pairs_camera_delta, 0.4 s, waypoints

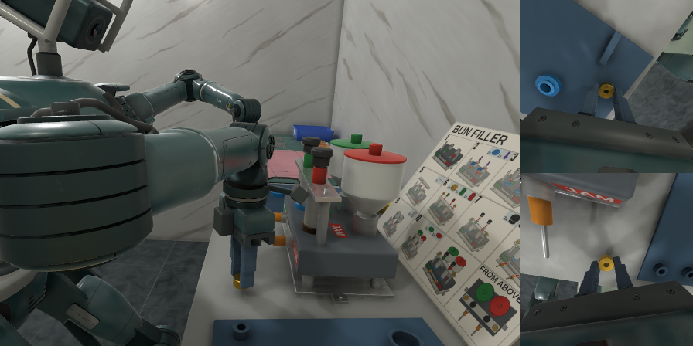R -28 160 545, -5 97 25, 44 25 -87, 27. L -44 37 949, -5 96 27, -97 2 -24, 26. Base. Camera 330, 5 -96 -26

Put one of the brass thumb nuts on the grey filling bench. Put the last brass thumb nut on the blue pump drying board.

R: position x=-1 y=+12 z=+3 rotation rx=+0.0 ry=+0.0 rz=-0.1 grip=+10 | L: position x=-1 y=+16 z=+5 rotation rx=+0.0 ry=+0.5 rz=+0.1 grip=+13
